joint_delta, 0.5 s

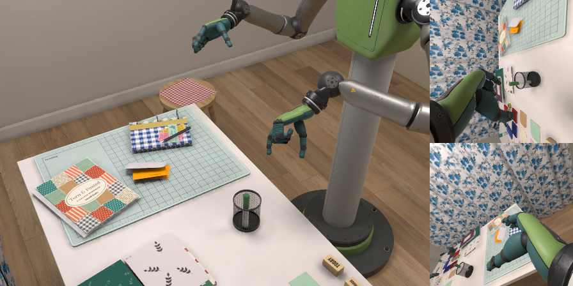R joints -6 29 15 124 59 -47 60, 513 -268 305, 46 84 -28, 87 -49 -2, 96, tips 15 -12 123, 21 106 124, 4 106 125, -13 107 122, -28 104 102. L joints 41 50 -48 116 21 -70 1, 582 262 231, 41 50 -77, -77 63 0, 51, tips 15 -2 125, 15 -91 125, 6 -43 74, -10 -40 66, -21 -39 60. Camera 1246 1054 1092, -38 -68 -63, -87 49 -1

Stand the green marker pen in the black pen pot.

done
